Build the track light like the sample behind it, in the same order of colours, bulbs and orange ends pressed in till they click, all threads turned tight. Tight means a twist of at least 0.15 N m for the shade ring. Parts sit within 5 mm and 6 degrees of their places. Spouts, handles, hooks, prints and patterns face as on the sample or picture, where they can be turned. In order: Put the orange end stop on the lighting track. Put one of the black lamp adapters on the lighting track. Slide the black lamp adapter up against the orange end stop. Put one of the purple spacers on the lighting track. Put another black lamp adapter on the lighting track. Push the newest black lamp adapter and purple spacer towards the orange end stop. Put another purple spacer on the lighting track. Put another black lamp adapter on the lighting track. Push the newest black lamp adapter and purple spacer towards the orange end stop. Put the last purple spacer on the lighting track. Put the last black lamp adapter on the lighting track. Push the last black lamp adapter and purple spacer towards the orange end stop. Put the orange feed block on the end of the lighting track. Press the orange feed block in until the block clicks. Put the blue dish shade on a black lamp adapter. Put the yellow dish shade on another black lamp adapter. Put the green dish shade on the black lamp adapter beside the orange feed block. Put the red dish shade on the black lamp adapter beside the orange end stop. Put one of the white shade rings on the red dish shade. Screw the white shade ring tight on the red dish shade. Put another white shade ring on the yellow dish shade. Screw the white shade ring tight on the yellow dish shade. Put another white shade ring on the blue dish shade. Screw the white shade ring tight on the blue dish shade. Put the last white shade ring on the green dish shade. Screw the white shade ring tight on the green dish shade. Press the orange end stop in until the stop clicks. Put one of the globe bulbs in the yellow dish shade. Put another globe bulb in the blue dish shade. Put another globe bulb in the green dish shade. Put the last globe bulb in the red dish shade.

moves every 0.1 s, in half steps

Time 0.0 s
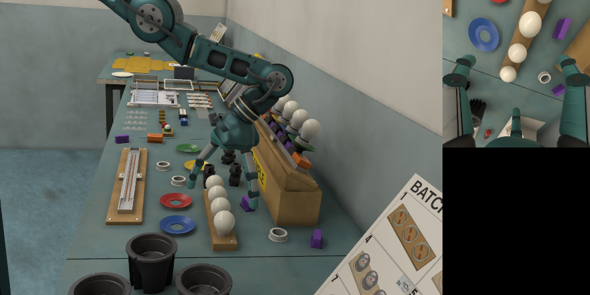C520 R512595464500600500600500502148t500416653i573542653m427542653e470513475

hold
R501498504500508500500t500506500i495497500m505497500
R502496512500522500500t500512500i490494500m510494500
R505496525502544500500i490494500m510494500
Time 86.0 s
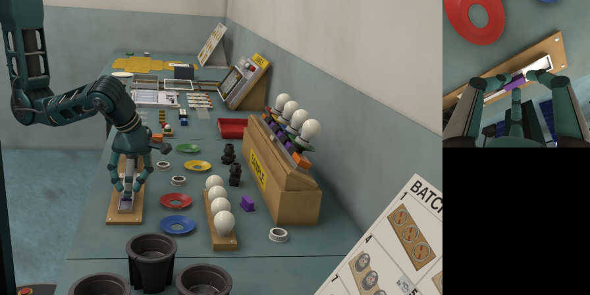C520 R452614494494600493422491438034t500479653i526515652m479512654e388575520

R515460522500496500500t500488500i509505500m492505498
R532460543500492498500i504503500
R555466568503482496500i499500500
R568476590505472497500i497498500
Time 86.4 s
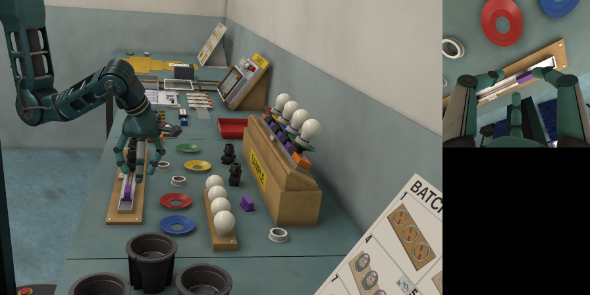C520 R459606503496600493426493433055t500467653i535520652m471517652e393575519

R577484602505466497500i496498500
R578488604505466495500i496498500m501500500
R578490604505466493500i496498500
R578490604505466493500
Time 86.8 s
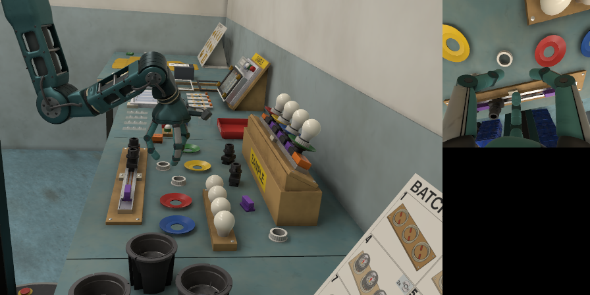C520 R475603524501600495445496417051t500467653i530517652m471517652e406572520

R578490604505464493500
R580490604505464493500
R580492604503466492500
R580492604503466492500
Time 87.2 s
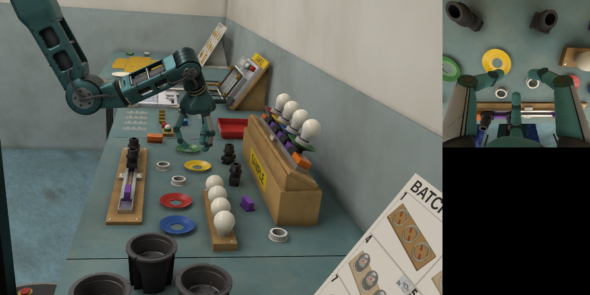C520 R493601546506600498468500405050t500467653i529517652m471517652e421566526

R581494602503466490500
R577498600501466490500
R567506586501474492500
R553514568501484494500
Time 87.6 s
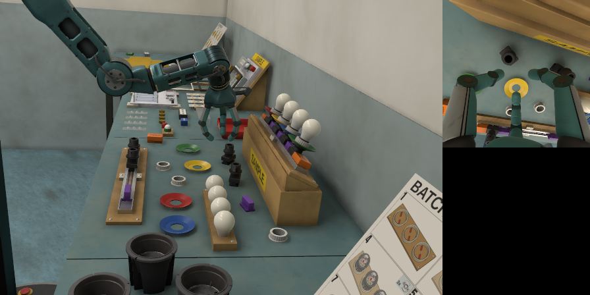C520 R509601567511599500490501400050t500467653i529517652m471517652e437555535

R533518541
R516518516
hold
R502504498
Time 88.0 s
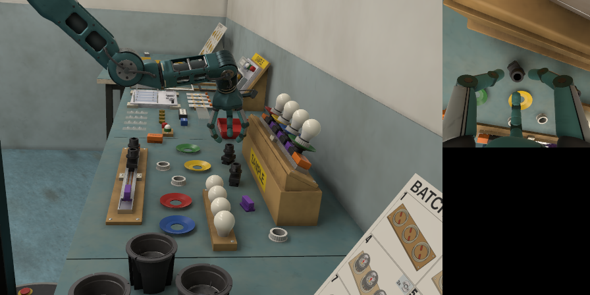C520 R513604573512599501493502400050t500467653i529517652m471517652e441550538

hold
hold
hold
hold
R502514498502502500500t500506500i495497500m504498500
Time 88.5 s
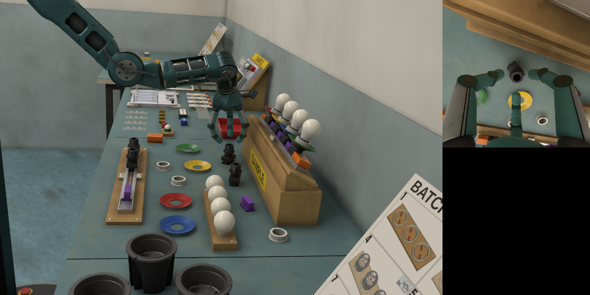C520 R514604573513599501493502400050t500467653i529517652m471517652e441550538

R505530497502504502500t500511500i490494500m509495500
R503538496t500512500i490494500m510494500
R502534498t500505500i494496500m510494500
R500520500t500505500i495497500m504498500
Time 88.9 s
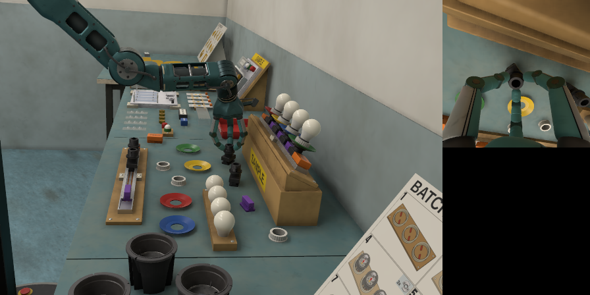C520 R514611572511599502491503400028t500478653i519511653m480511652e442549538

Rt500501500i499499500m501500500
Rt500508497i491495496m507496496
Rt500513494i484491491m515491492
Rt500509496i489494494m511494495
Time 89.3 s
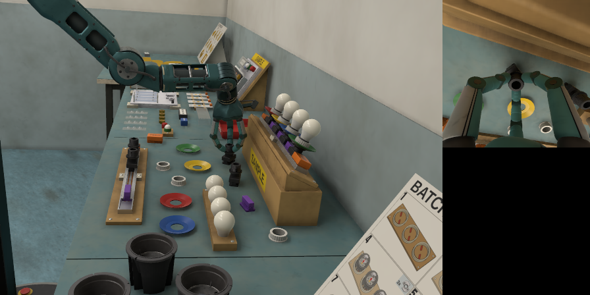C520 R514612572512599502491503400023t500480652i517510652m482510652e442549538

Rt500510496i488493494m512493494
Rt500512495i487492493m515491492
Rt500513494i485492492m516491491
R498488498
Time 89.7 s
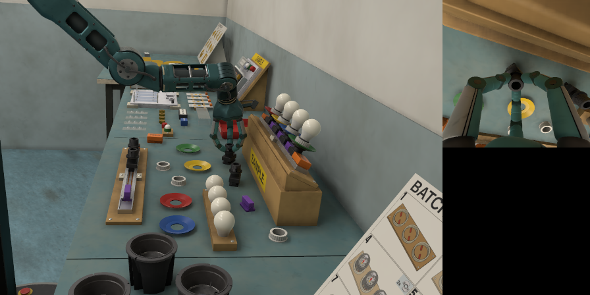C520 R514612572512599502491503400022t500481652i516509651m482510652e442549538

R499476496500496500500t500512494
R495474489498478500500
R494478483494456499500
R493482479490436497500
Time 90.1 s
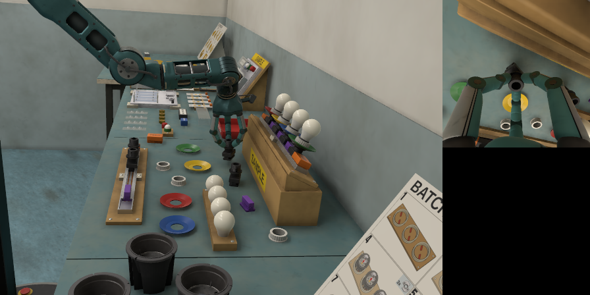C520 R513607570512599502507501400022t500481652i516509651m482510652e443548537

R493486477491422495500t500513494i484492491m517490490
R491492475489416488500t500515493i482491490m519489489
R489492474489416480500t500516492i480489488m522487487
R487494474490422468500t500517492i479489488m523487486
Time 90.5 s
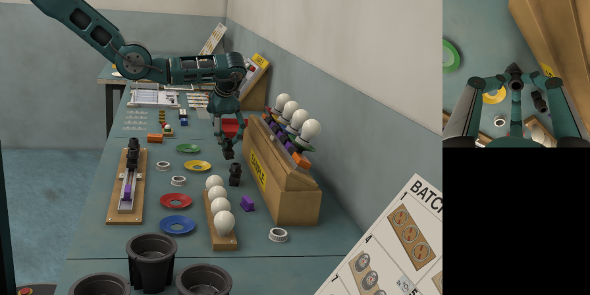C520 R512605565520598503561490422022t500481652i516509651m483510652e446546536

R485496474489426460500i479489488
R486498472485432451500t500517491i479489487
R485498474481436447500i479489487
R486500472475438446500t500515493i482491490m518489489
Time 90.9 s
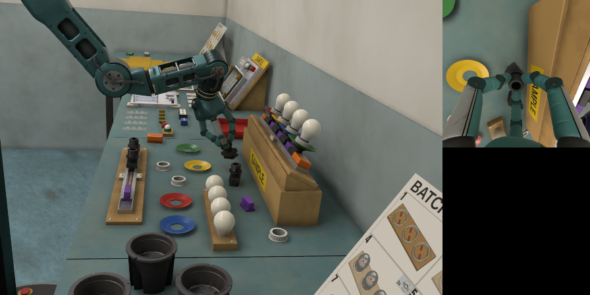C520 R509604559549587510583458463021t500481651i516509651m483510651e432559533

R486500470469440447500t500512495i485493493m515491492
R484498468458440454500i485493493
R483498463447442462500t500513494i484492492m516491491
R483498459439442475500i484492492
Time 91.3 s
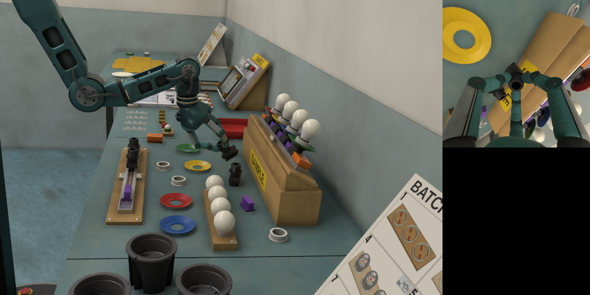C520 R506604552570570513569429515022t500481652i516509651m483510651e417568532

R482498455433444489500t500515493i481491490m518490489
R480496453431444504500t500517491i479490488m520488487
R477494450431446517500t500518491i478489487m521488486
R477492448435446529500i478489487
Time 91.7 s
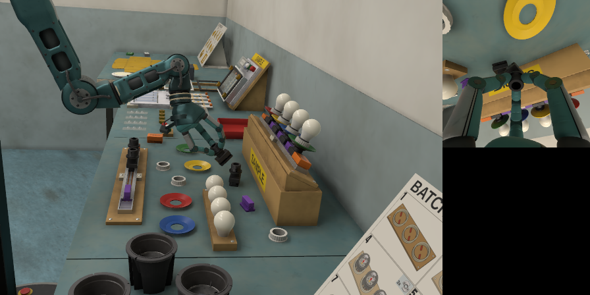C520 R502603542564576507550451572021t500481652i516509651m484509651e413569532

R475494446442444540500i478489487
R472494444453444548500i478489487m521488487
R468494437460442553500i478489487
R459494430470438556500i478489487
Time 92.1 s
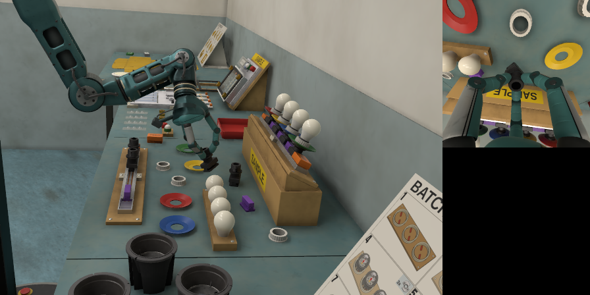C520 R495602530534594497522495597021t500481652i516509651m484509651e418567532

R449492420476436553500i478489487
R432492410484438542500i478489487
R420494404490442529500i478489487
R413494403494450517500i478489487
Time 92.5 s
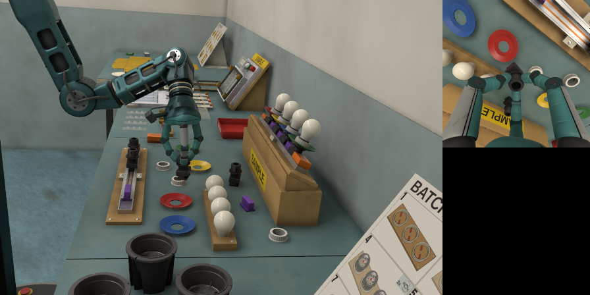C520 R480601511505600494477507597021t500481652i516509651m484509651e412570526

R408494404497458510500i478489487
R406494406497466506500i478489487
R409498411497474504500i478489487
R424508423498482502500i478489487
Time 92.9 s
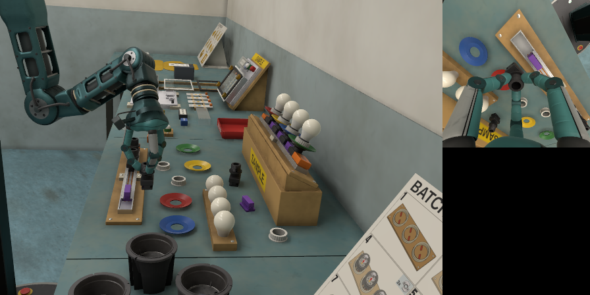C520 R461600491502600494452506588021t500481652i516509651m484509651e394575521

R440520439498488502500i478489487
R465524465t500515493i481491490m518490490
R486520486t500512494i485494492m514492492
Ri485494492
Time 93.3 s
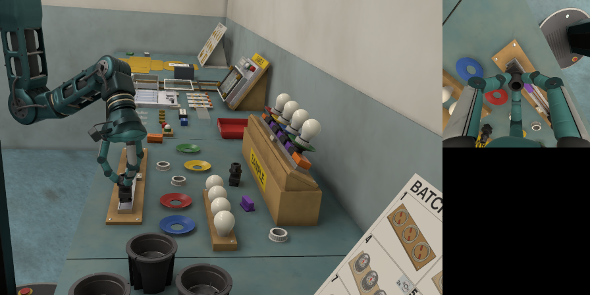C520 R452604483502600493448507585021t500481652i516509651m484509651e385575522

R500504500i485493492
Ri485493493
Ri485494493
Ri485494493
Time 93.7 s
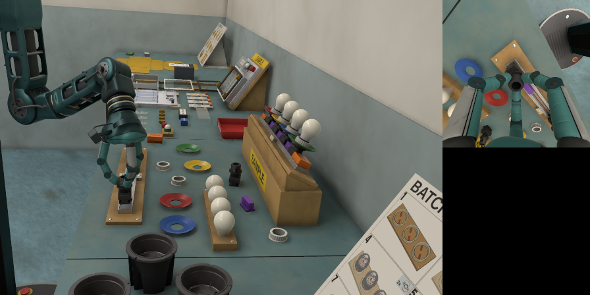C520 R452604483502600493448507585021t500481652i516509651m483510651e385575522

Ri485493492
Ri485493492
Ri485494492
Ri485494492
R500500500505502495500i485494493
R498500500509506491500i485494493
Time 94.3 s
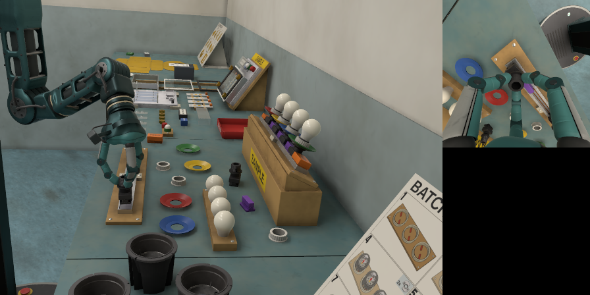C520 R452604483504600495449506586021t500481652i516509651m483510651e385575522

R496502499510506489500i485494493
R498504500510506489500i485494493
R500506500i485494493
R500508500502502498500i485494493
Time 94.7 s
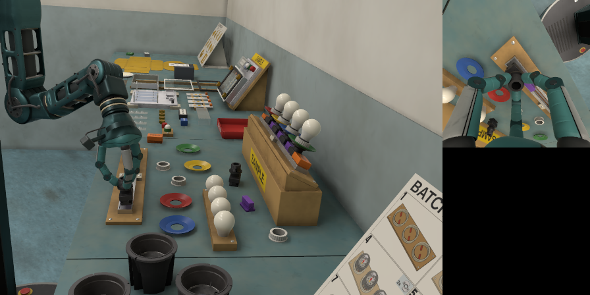C520 R452605483510600500452504588021t500481652i516509651m483510651e383575523

R500510502i485494493
R500508500i485494493
R498504500i485494493
R496502499i485494493
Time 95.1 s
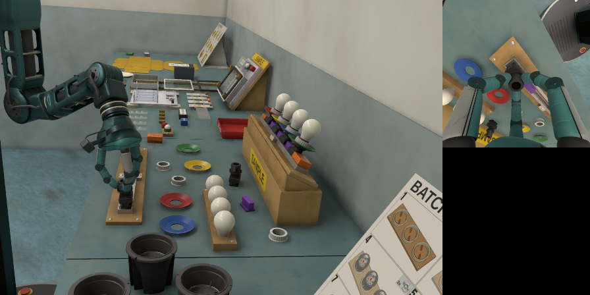C520 R451607483510600500452504588021t500481652i516509651m483510651e382575523

R496500499i485494493
R496500499i485494492
R500502500499500504500i485494492
R504506501499500510500i485494493
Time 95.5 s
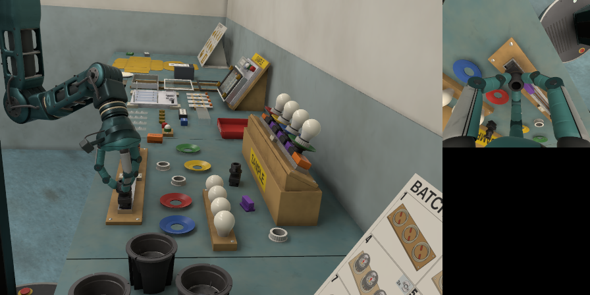C520 R451607483508600500452504588021t500481652i516509651m483510651e382575523

R510512501498500514500i485494493m515492492
R512516502498500516500t500513494i483493492m516491491
R508512501t500515493i481492490m518490490
R502506500499500504500t500517492i479491489m520489488
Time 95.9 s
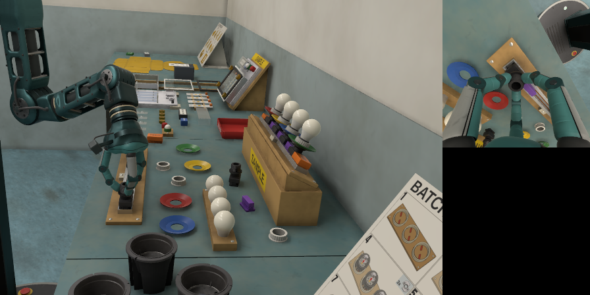C520 R452609483500600499452501588021t500481652i516509651m483510651e387575521

Rt500518491i478490488m521488487
Ri478490488
Ri478490488
Ri478491488
Ri478491488
Ri478491488
Rt500513494i483493492m516491491
Rt500505498i494497498m506497498
Rt500499500i501500500m499500500
R502504500500502500500t500499500m499501500
Rt500498500i501501500m498501500
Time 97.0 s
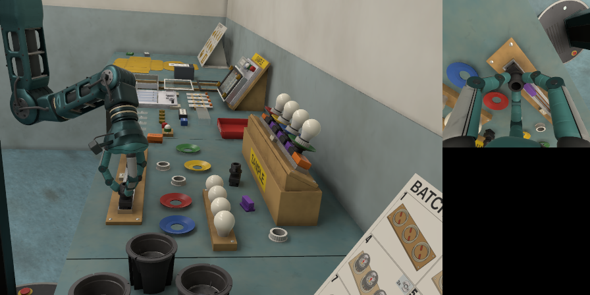C520 R453609483499600499453501588025t500479652i518510652m482511651e387575521

R500502500t500498500i502501500m498501500
R500500500500502500500t500494500i505503500m495503500
R500500500500508500500t500488500i512507500m490506500
R500500500500512500500t500485501i514508501m487507501
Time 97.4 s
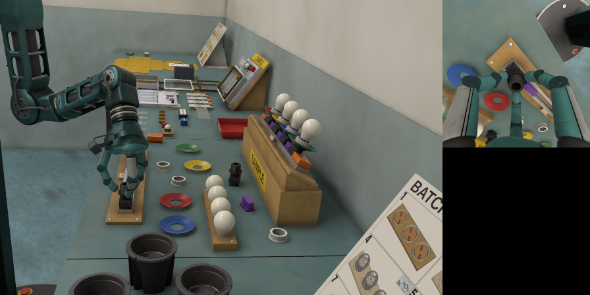C520 R452610483499600499456501590041t500471652i525514652m476514651e387575521

R500500500500518500500t500489500
R500502500500520500500t500494500
R494512497502512500500
R486524496502504500500
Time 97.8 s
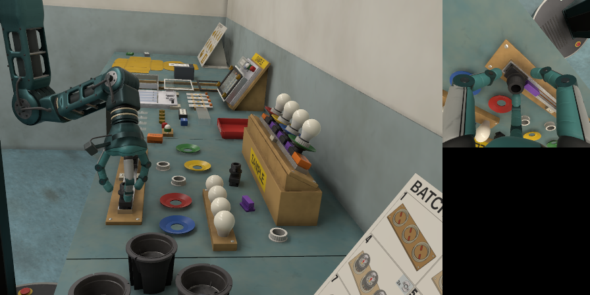C520 R452611483499600500466500594059t500462652i533519653m468519652e388575521

R487528504
R492526517500500498500
R492518539
R492508559
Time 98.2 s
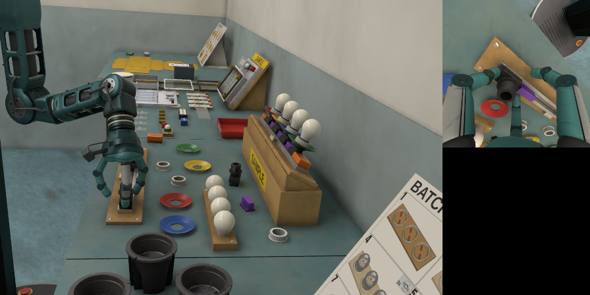C520 R450616488500600499466501594062t500458653i533519653m468519652e383575523

R489502579
R487502591t500506499
R484504597t500509499
R486504599t500511499
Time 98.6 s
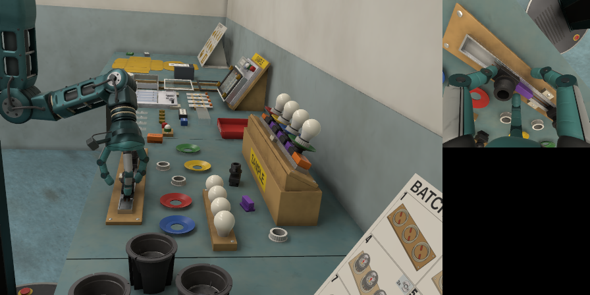C520 R447616505501600498467502594064t500454653i533519653m468519652e378575523

R487504591t500513499
R489504581t500514498
R489504561t500514498
R494502542t500513498
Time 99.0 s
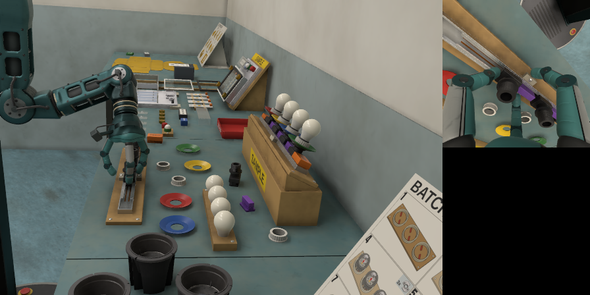C520 R446616519501600499466502594060t500461653i533519653m468519652e377575522

R497502524t500512498
hold
hold
Rt500511497
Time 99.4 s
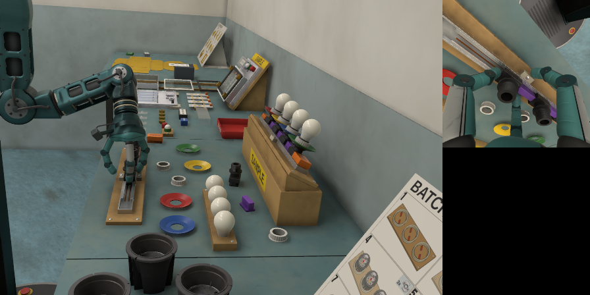C520 R446616520501600499466501594060t500461653i533519653m468519652e377575522

hold
Rt500512497
hold
hold
R501502490m499501500
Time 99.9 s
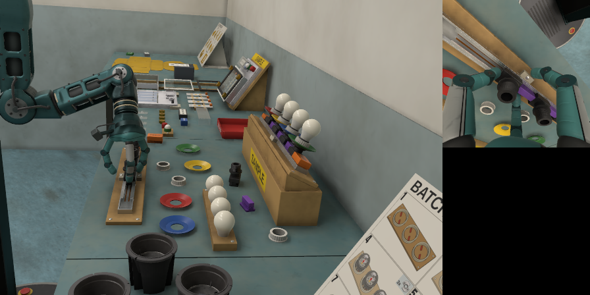C520 R446616520501600499466501594060t500461653i533519653m468519652e377575522

R504498474t500512497
R503480478
R501458490t500502499
R503436496t500493502
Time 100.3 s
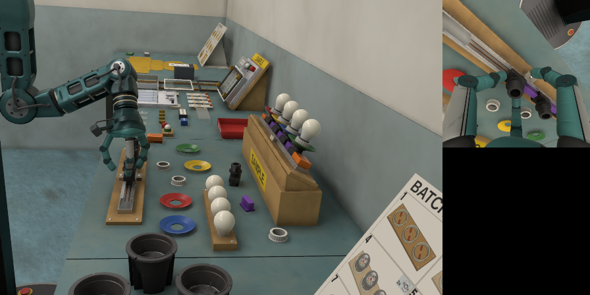C520 R446610516500600500466500594054t500472650i533519653m466520652e378575522

R508428497t500490502
R538440491500494502500t500491502
R569462483500488502500
R602482476500480500500
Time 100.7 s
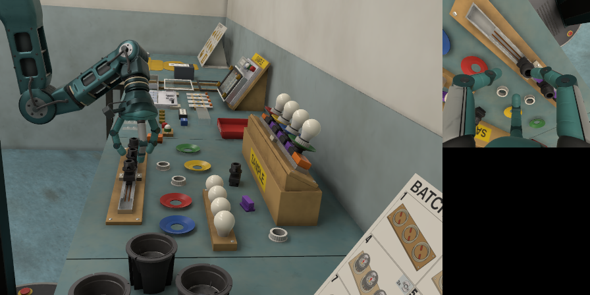C520 R456599514500600500460500592060t500462652i533519653m466520652e390575524

R625494473500474500500
R633498470500470500500
R634502468500470498500
R634506468500470498500
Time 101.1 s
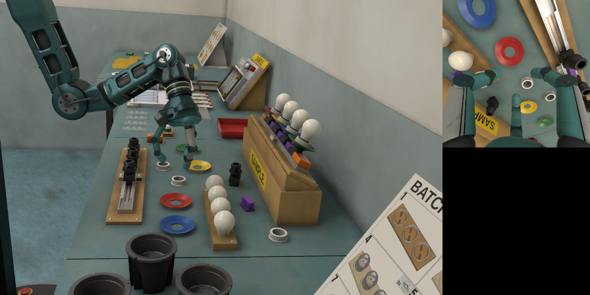C520 R484599507499600500442499581060t500462652i533519653m466520652e412570523

R635506470500470498500
R635508470500470498500
R631512470499472496500
R615520474499476496500
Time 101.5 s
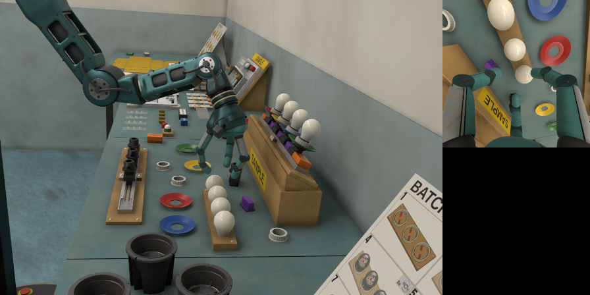C520 R512601500499600500426499567060t500462652i533519653m466520652e433559518

R592526480501482496500
R556526490
R525522497
R506514501
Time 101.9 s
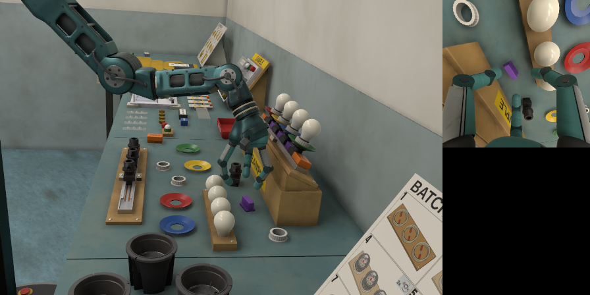C520 R522606497499600500422499563060t500462652i533519653m466520652e443550516

hold
R500502500
hold
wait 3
Ri495497502
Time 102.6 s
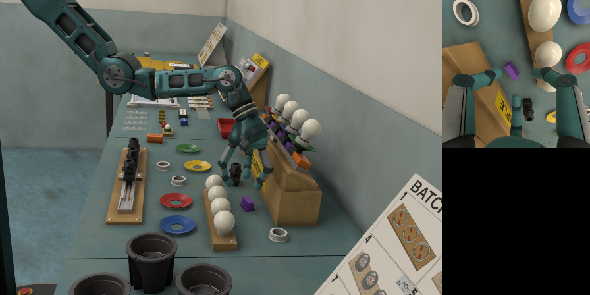C520 R522606497500600500422500563060t500462652i533519653m466520652e443550516

Ri490494498
Ri487493496
Ri487493496
Ri488493495
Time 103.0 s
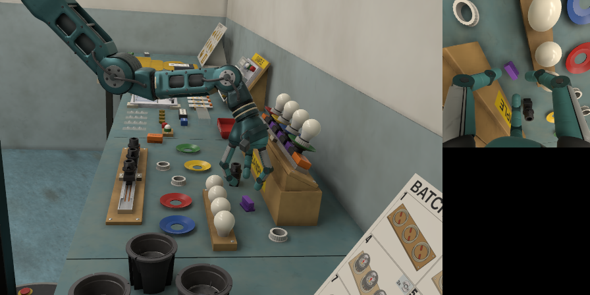C520 R522606497500600500422500563052t500462652i521512650m466520652e443550516

Ri488493494
Ri488493494
Ri489494493
Ri489494492
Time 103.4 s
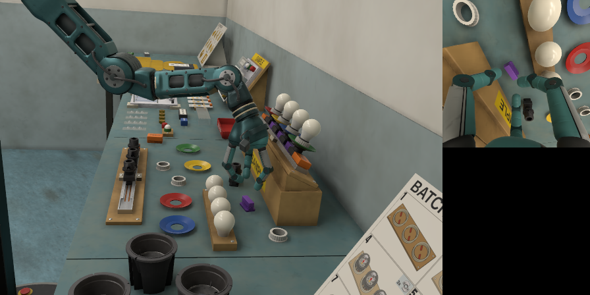C520 R522606497500600500422500563041t500462652i508505644m466520652e443550516

Ri490494492
Ri490494491
Ri491495491
R500502500i491495490
